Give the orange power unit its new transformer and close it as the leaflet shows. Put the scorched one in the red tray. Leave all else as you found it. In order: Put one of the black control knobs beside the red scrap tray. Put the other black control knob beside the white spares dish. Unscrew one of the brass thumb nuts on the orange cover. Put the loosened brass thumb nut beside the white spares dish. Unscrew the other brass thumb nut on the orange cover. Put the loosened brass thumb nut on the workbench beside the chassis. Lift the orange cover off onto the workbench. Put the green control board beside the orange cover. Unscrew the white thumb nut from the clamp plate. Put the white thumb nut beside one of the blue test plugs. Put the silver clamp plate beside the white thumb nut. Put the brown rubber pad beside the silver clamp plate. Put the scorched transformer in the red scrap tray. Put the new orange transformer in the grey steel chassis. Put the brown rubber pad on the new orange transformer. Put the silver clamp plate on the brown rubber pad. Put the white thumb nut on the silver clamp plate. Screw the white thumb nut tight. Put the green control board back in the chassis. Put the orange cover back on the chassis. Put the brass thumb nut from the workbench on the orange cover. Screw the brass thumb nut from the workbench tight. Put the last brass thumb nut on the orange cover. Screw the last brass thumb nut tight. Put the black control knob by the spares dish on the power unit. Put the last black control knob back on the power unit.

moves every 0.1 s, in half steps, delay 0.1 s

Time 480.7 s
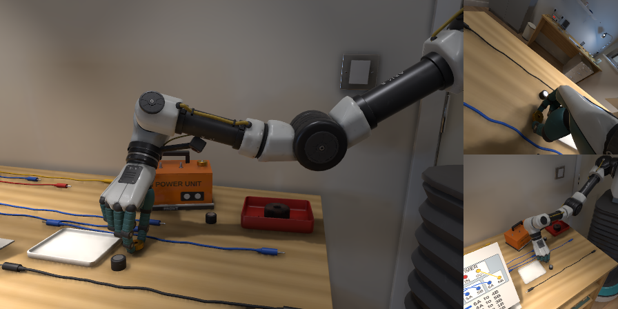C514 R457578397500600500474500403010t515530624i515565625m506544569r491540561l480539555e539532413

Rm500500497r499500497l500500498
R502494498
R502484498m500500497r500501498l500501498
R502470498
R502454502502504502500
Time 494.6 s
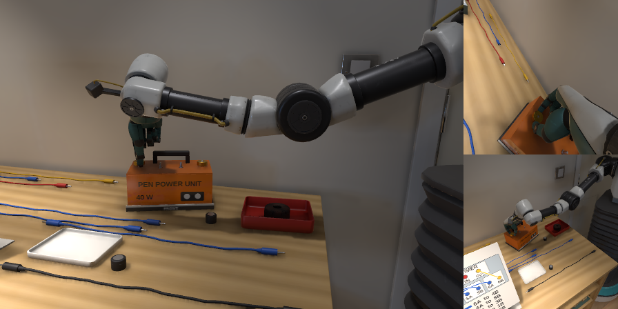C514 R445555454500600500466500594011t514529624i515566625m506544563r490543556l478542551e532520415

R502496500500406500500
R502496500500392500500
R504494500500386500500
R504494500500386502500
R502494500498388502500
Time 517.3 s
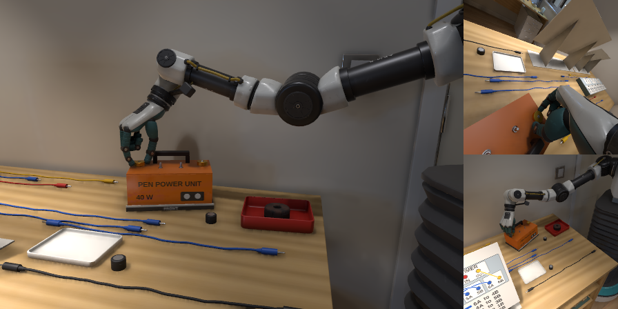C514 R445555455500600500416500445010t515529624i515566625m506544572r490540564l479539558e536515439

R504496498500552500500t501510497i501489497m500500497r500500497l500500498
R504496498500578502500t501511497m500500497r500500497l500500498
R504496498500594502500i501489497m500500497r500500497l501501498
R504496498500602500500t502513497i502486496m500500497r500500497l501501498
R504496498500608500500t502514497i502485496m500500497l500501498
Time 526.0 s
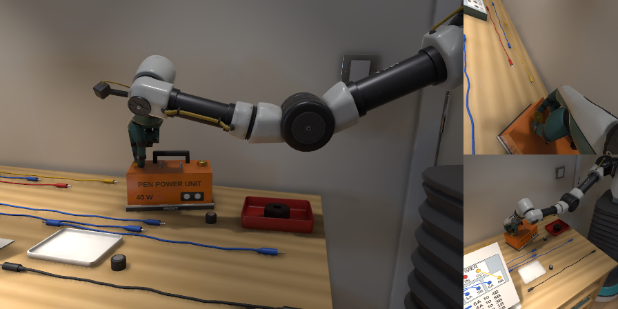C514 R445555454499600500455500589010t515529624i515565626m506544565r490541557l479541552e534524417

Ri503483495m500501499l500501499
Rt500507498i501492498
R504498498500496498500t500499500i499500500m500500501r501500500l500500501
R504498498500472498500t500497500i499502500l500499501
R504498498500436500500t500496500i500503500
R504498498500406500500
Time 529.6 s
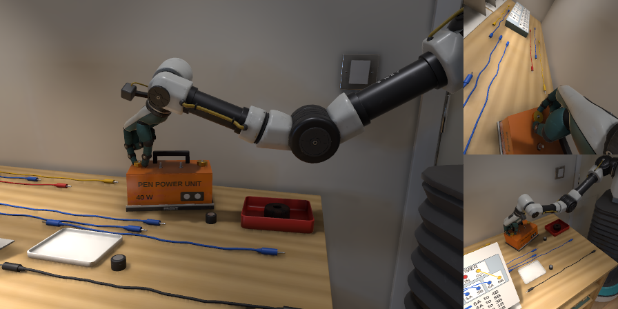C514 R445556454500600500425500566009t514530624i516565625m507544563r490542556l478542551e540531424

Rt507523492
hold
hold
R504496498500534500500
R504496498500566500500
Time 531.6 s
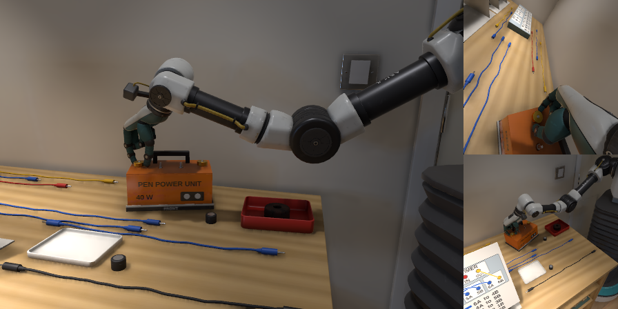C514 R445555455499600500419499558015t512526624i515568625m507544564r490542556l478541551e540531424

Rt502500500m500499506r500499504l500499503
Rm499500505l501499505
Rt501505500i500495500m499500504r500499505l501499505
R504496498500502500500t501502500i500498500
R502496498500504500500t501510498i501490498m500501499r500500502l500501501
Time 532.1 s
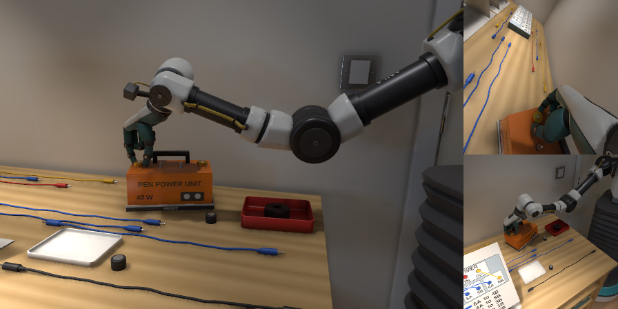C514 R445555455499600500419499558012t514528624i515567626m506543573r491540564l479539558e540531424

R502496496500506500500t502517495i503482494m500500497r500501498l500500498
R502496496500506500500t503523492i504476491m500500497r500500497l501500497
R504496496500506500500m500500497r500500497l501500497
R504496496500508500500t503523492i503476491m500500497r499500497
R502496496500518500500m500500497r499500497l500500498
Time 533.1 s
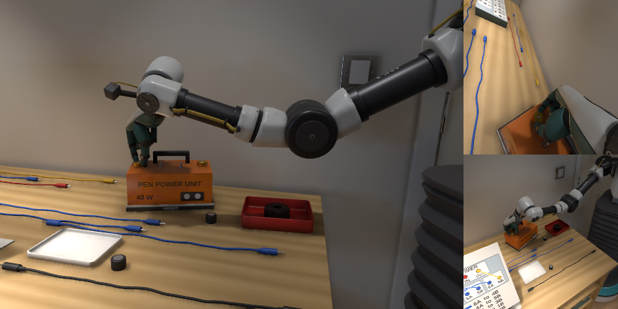C514 R445556454499600500442500581008t510531623i515564625m506543565r490541558l479540553e537528419

R504496498500546500500
R504496496500544500500
R504496498500530498500t513523492i504478492m500501499r499502499l500501499
R502496496500514500500
hold
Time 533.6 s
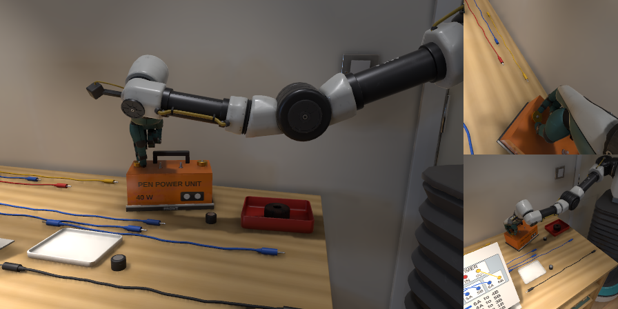C514 R445556455500600500470500595008t509531623i516563625m506545563r490542556l478542551e532519415

hold
Rt509518495i501483495
Rt503506499i500494499
Rt500499500i500501500
Rt500497500i501503500
Rt501496500i501503500
hold
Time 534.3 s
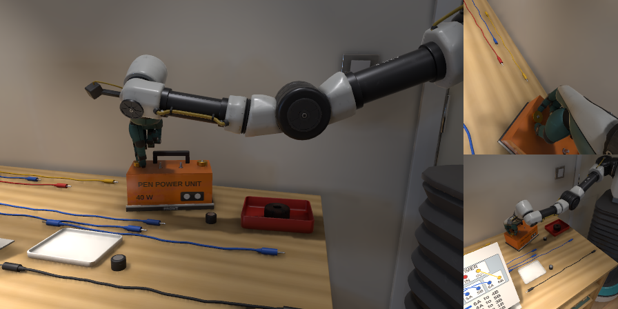C514 R445556454500600500470500596013t509528623i516567625m506545562r490543556l478542550e531518414

hold
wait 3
Rt501499500m500500501r500499501l500499501
Rt503498501i499500500m500499505r500498504l500498504
Rt504498501i499501500m500498507l501497504
Rm500498508r500499507l501499505
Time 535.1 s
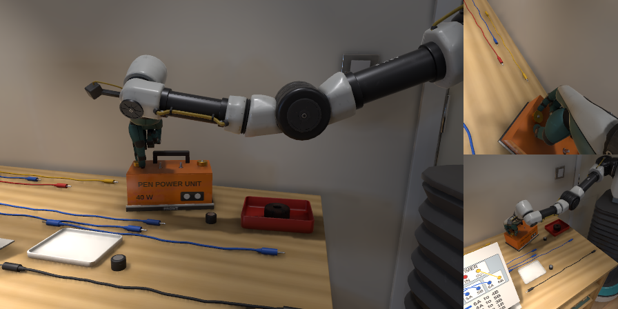C514 R445556454500600500471500596016t511525624i516568625m506545564r490542557l478541552e531519414

Rt502500500i499502500m500500503
Rm500500502r500500504l500500503
R502496498500498500500t502504499i500497499m500501503r500500503l501499503
R502496498500496500500t502510498i501489498m500500501r501500500l501500501
R502494498500480500500t501504499i500495499m500500502r500500501l501500501
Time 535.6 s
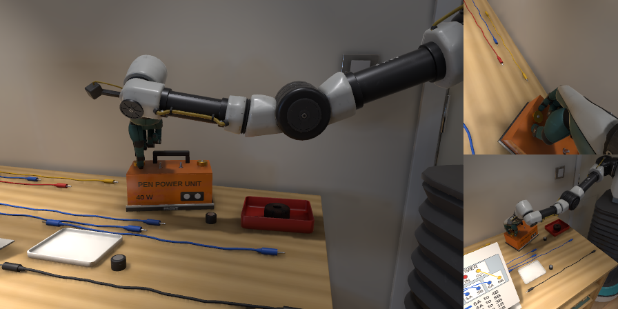C514 R445556454500600500470500595016t514525624i515569625m506543572r490541565l478539558e531519414

R502494496500454500500t501511497i501489497m500500499r500500498l500501499
R504496496500428500500t500496501i500503501m500500502r500500501l500500501
R504496498500414500500t499495502i500503501
R504496500502424502500t498494502i500503501
R504494500502456502500t499498500
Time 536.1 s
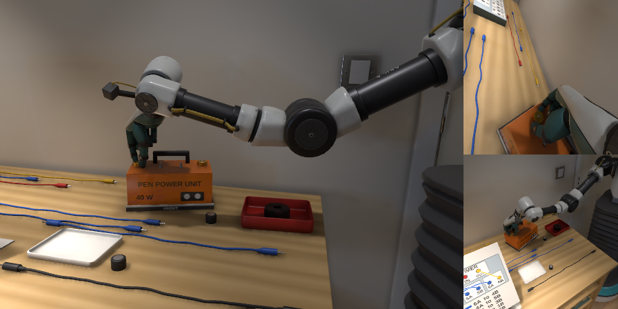C514 R445556454500600500434501575014t516526624i515568625m506543574r490541565l479539559e538528420

Rt500501500
Ri500499500
Rt500501500
hold
hold
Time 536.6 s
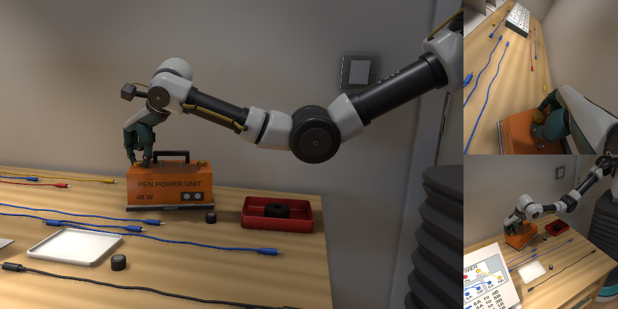C514 R445556454500600501421499561016t515525625i515569626m506543574r490541566l479539559e540531423

R502496498500502500500t500506500i500494500
R502496498500506500500
R502496498500506500500t500506500
R504496498500506500500t501505499i501492498
R504496498500506500500t502515495i503482494m500500498r500500498l500500498
R502498498500508500500t503524491i504473490m500500497r500500497
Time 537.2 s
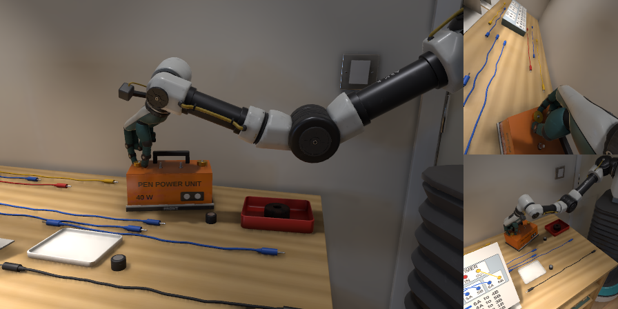C514 R445556454500600500423500564010t515529625i515566626m506543574r490541566l479539559e540531423

R502496498500518500500t503527489i504471488m500500497l501500497
R504496498500528500500m500500497r500500497
R504496498500538500500m500500497r500500497l501501498
R500496496500540500500t504526490i498473488m500500497l500500498
R500494496500542500500t505526490m500500497r500500497l500500498
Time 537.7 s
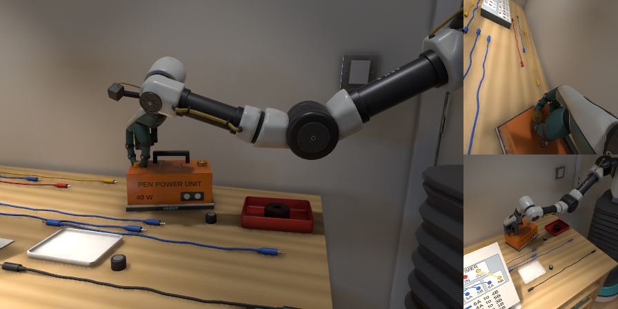C514 R445556455500600500438500579008t513531624i524563626m507543569r491541561l479540555e538529420

R502494496500542500500
R504494500500542500500t510526490m500500497r499501497l500501498
R506494500500540500500t513526490m500500497l500501498
R508494500500528500500
Rt516526490m500501498r500501498l500501498
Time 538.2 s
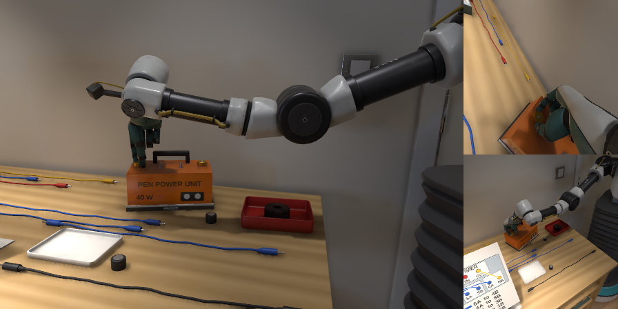C514 R444556454500600500468500595007t509531624i519563626m507543565r490541557l478540552e532520415

hold
hold
Rt508514496i499485495
R504494498500502500500t499500500i500499500m500499501r500500501l500499501
Rt499498500i500502500
Rt500496500i501504500l500500501
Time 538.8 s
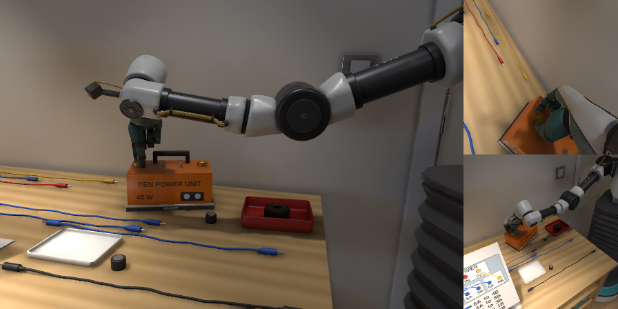C514 R445556455500600500470500595010t508529624i519565626m507544564r490542556l478541551e532519415

Rt503493500i500506500m500500503r500499502l501500502
Rt504495500i497506499m500500506r500499504
Rt505497500i497502499m500500506l501499505
Ri497499500m500500506
Rt502500500m500500504r500499505l500500503
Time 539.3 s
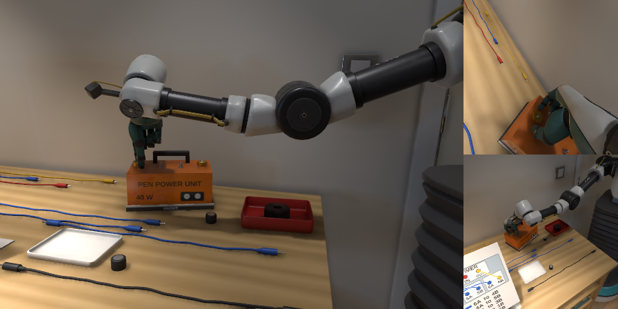C514 R445556454500600500471500596019t513523624i517571625m507543570r490541561l479540555e531518414

Ri499499500m500500503l500500502
Rr500500504l500500502
hold
hold
R504482498l500499501
R504468498
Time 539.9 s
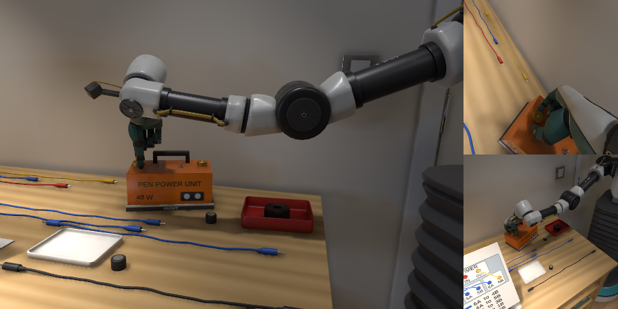C514 R445556454500600500470500596018t514523624i516570625m507543574r490540566l478540559e531518414

R502458498
R502462498
R504474498
R504486498l501500500
hold
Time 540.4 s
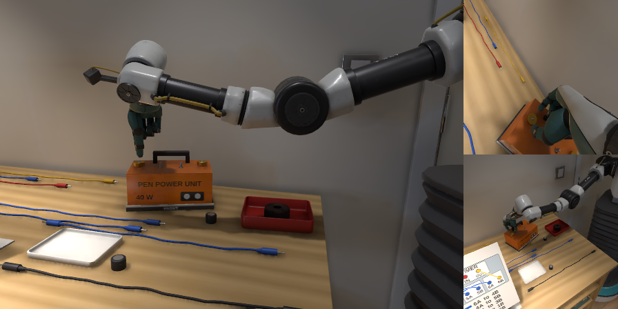C514 R445549454500600500470500596018t514523624i516570625m507543574r490540566l478539560e530516414

hold
hold
hold
R502496498
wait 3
Rt501499501i500502501m500500501
Rt501492502i501511502m499501512
Rt500480502i502521502m498511532
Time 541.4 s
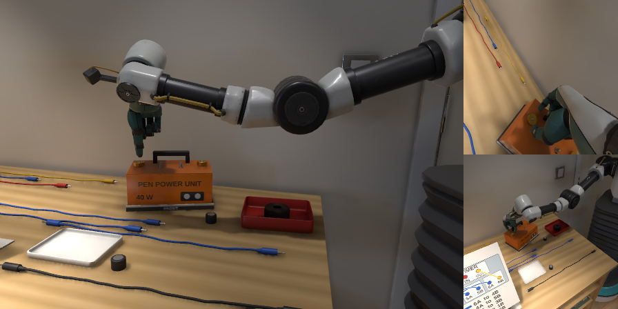C514 R445549454500600500470500596020t515522624i516572626m507543575r490540566l479539560e530516414

Rt500471499i505527499m498539546
Rt500474497i506524497m500559536
Ri506514497m502546516
Rm502527502
hold
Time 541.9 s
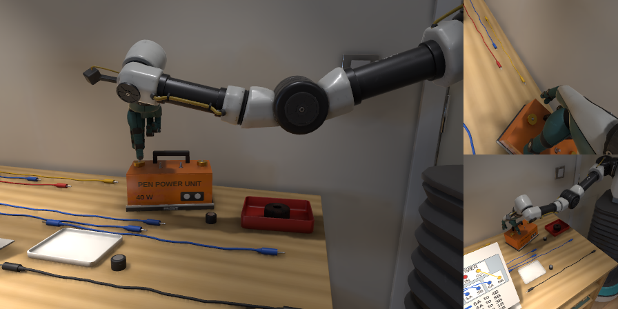C514 R445549454500600500470500596096t515489623i523605624m506600626r490540566l479539560e530516414

hold
hold
R506496486500490500500t500516501i500488501m500488500
R507496470500476500500
R511498446500456500500t500514501i500488500m500489500
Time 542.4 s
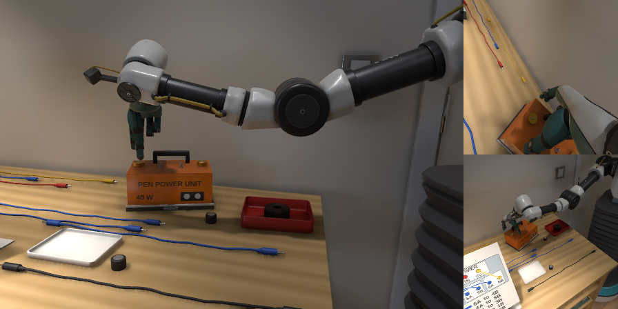C514 R445549453500600500467500594086t515497624i524598626m506599626r490540566l479539560e531517414

R512496426500440500500t500512500i500489500m500488500
R515498406500422500500t500514500i500488500m500488500
R515500392500410500500t500512500i500488500m500488500
R517504386500404500500t500510500i500489500m500488500
R517506386500402500500t500507500i500489500m500488500
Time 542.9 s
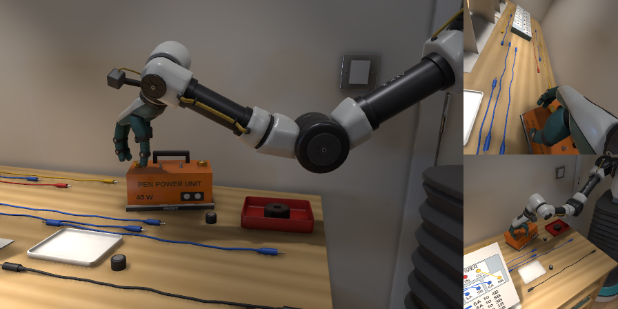C514 R448549432500600500419500559048t515517625i524579626m506581626r490540566l479539560e539533411

R517508384500400500500t501503499i500497499m500497499l500500499
R517512384500400500500t500502500i500497500m500496500l500500499
R515516384498402500500t500504499i500496499m500496499
R515520388498402500500t501512497i499492499m500492498r500500497l500501498
R515528390498402500500t500503500i500499500m500499500r499500500l500500501
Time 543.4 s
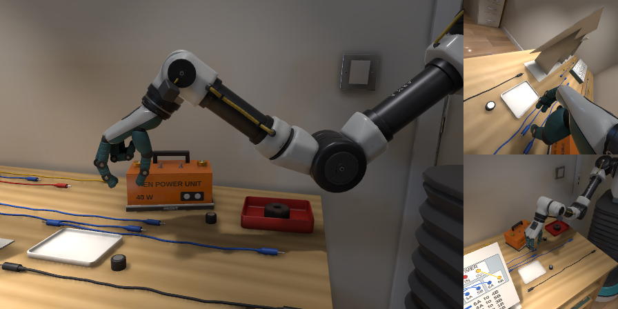C514 R451553405500600501402500481030t515525624i524570625m506570625r490540566l479539559e545540406

R515536396498402500500t500496501i500502501m500502501r500500501
R514546412498408500500
R510552430498418500500
R507546456500440498500
R503532480500464498500
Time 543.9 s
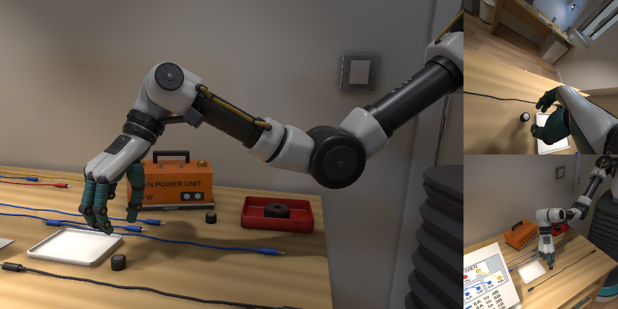C514 R454564384499600500442500419032t515523624i523570625m506570625r490540566l479539560e543537402

R504514494500484500500
hold
hold
hold
hold
hold
